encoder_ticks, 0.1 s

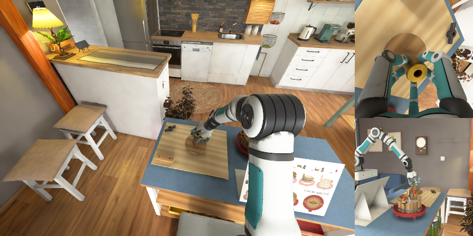R joints -10 35 104 35 31 -5, 631 179 149, 19 33 -92, 96 -24 12, 40, tips 0 -28 145, 27 -10 145, 16 24 145, -16 22 145, -28 -8 145. Torso joints 726. Base. Camera 24 203 877, 71 13 -69, 18 -98 0
1931,2443,3230,2441,2399,1986,40,0,-28,145,27,-10,145,16,24,145,-16,22,145,-28,-8,145,726,0,0,2048

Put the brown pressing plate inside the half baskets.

1934,2437,3233,2441,2399,1986,25,0,-14,139,8,-2,135,6,6,135,-5,7,135,-7,-3,134,726,0,0,2048
